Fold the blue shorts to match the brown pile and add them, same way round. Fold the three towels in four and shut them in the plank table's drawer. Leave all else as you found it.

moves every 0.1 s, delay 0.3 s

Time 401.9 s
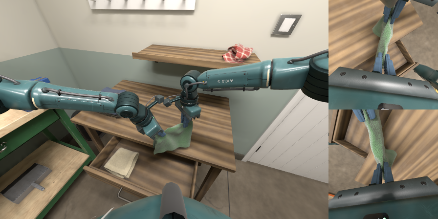C541 R523605339497600499463500593008e582525301 L497605329546587519537500407008e402538299 E503540

R493500479499516501500 L489501494499517501500
R493500482500515501500 L491500495500515501500e495499496
R493501483500514502500 L492501496501513501500
R494502484500512502500e498493498 L493502497501512501500
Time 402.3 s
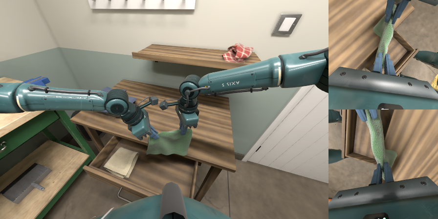C541 R520606330495600499484500599008e584522299 L492605326548587508517500401008e397539296 E503540

R493502486500511501500 L493503497500512501500
R493503486500511501500 L493504497500512501500
R494504487500511501500 L494504497500511501500
R494504488500510501500 L495504498500510502500
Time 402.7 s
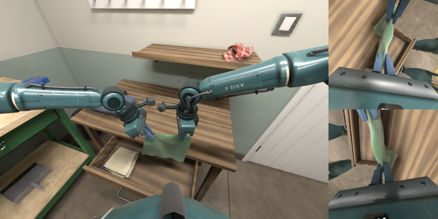C541 R517606323493600501502500600008e583518298 L489605324548588500498500400008e396539295 E503540

R494505489500510501500 L496504498500510501500
R495505490500509501500 L496505498500510501500
R496504492500509501500 L497505498500509501500
R495504493500508501500 L498505499500508501500
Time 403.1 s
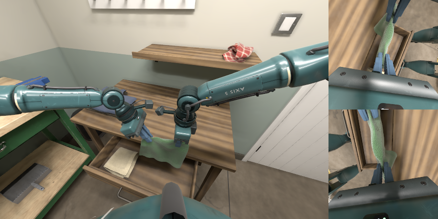C541 R514607318492600502517500599008e581517299 L486606323546589492483500401008e396541295 E503540

R495504494500507501500 L498504500500507501500
R496504495500506501500 L498503500500506501500
R498502496500504501500 L499502499501504500500
hold
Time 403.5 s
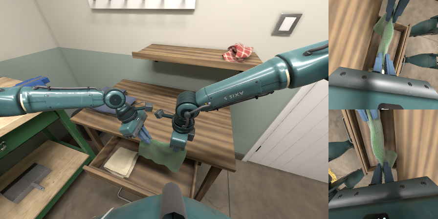C541 R512609315491600503528500596008e580517299 L485609323544589487472500404008e397543296 E503540

L500500500500501500500
hold
L500500500
hold
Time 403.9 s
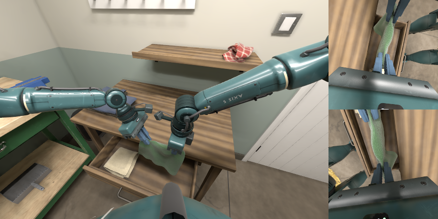C541 R512610313490599503533500595008e579517299 L485609322543589486468500405008e397543296 E503540

hold
hold
hold
hold
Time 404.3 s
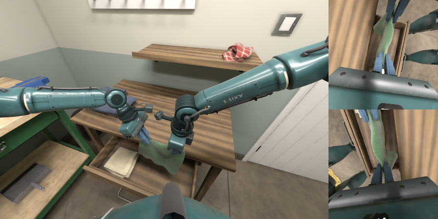C541 R512610313490599503532500595008e579517299 L485609322543589485468500405008e397543296 E503540

hold
hold
hold
hold
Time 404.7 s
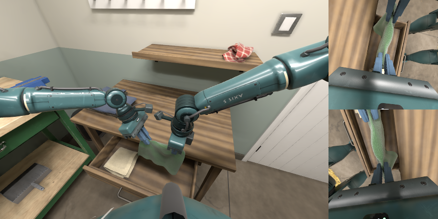C541 R512610313490599503532500595008e579517299 L485609322543589485468500405008e397543296 E503540

hold
hold
hold
hold
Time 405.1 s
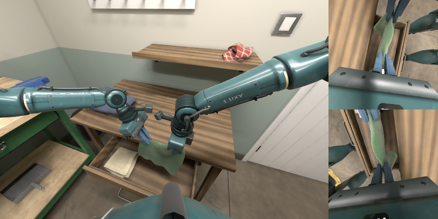C541 R512610313490599503532500595008e579517299 L485609322543589485468500405008e397543296 E503540

hold
hold
R500506500 L500506500
R500512501501501500500 L500512500
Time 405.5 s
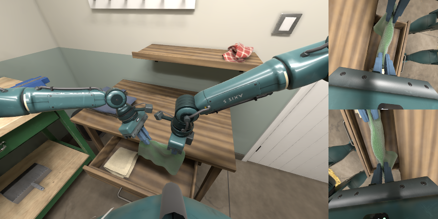C541 R512610313490599503532500595008e579517299 L485609322543589485468500405008e397543296 E503540

R501516501 L500516501
R501516501 L500516501500501501500e504504503
R501517501500501501500 L500517501e504503503
R501517502 L500518502
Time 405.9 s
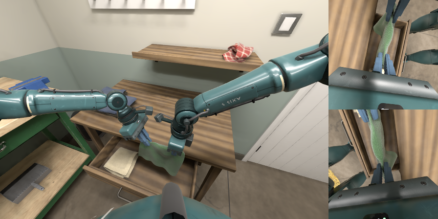C541 R512614314490599504533500594008e578519300 L485613323543589485468500405008e398545297 E503540

R501518502 L500519503
R500518502 L500518503501501501500
R501518503501500501500 L501518503
R502518504e505519503 L502519504
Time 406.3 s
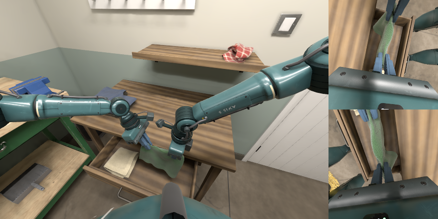C541 R512622314489599504533500594008e577524302 L485621323542589485467500406008e399548298 E503540

R503518506502501500500e506521503 L502519506502500500500
R503519508502501500500e504523503 L502519508503500500500
R503518509503500500500e504523502 L503518509
R503518509503500500500 L503518509502501500500
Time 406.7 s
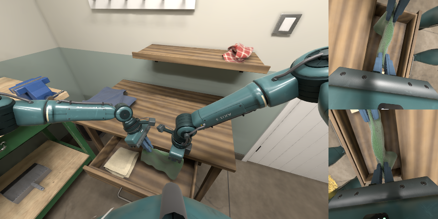C541 R513630316489599505533499594008e578531303 L486629325542590486467501406008e402552299 E503540

R502515507 L502515507503501500500
R501512504502501501500 L501512504503500500500
R500509501e502509500 L500510501502500501500
R500508499502500500500e502510500 L500508500502500501500
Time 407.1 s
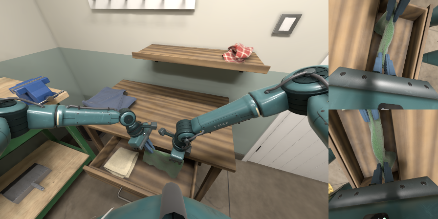C541 R514637319489599508533496594008e579539304 L487637329542590489467504406008e405556301 E503540

R500507498502500500500e504512500 L499507498
R499506497e504512499 L499506496502500500500
R498505495502501501500 L498506495
R498505494502500501500 L497505494502501501500
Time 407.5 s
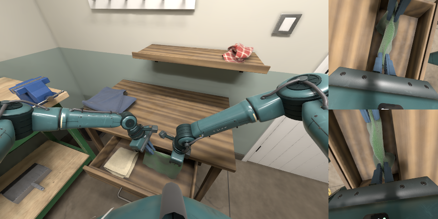C541 R514642319488599511533494594008e580543304 L487641329541591492467506406008e406558301 E503540

R497505491503500501500 L497505491503501501500
R496505488503500501500 L496505489504500501500e495495498
R495505485503500501500 L494505486503500501500
R495505485503500501500 L494505485503500501500
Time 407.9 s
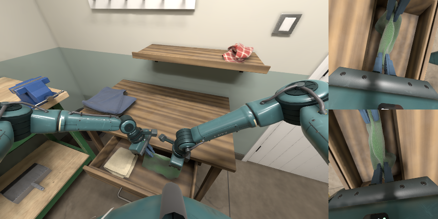C541 R513643317487598513533492594007e580546304 L486643326540591494467508406008e404558300 E503540

R495506485503500500500 L495506485503500501500
R495507485503500501500 L494508485503500501500
R495508485503500501500 L495509486503500501500
R495510486503500501500 L495510486503500501500
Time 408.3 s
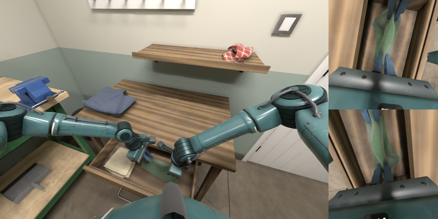C541 R511646311486598517533488594007e579549304 L484645320539592498467512406008e402557299 E503540

R495511487503500501500e494512500 L494511487
R496510488 L495511488502500501500
R496510488502500501500 L496510489502500501500
R496510489 L496510490502500501500
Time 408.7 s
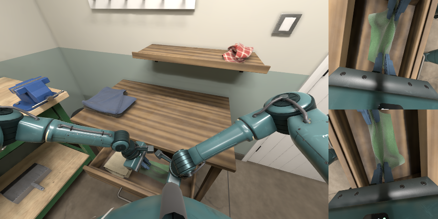C541 R509650305485597521533485593007e577555304 L482649314538593501467514407008e400559297 E503540

R497510490501500501500 L496510491502500501500
R497509492 L496510492501500502500
R498509493 L497509493501500502500
R498509493 L497509494
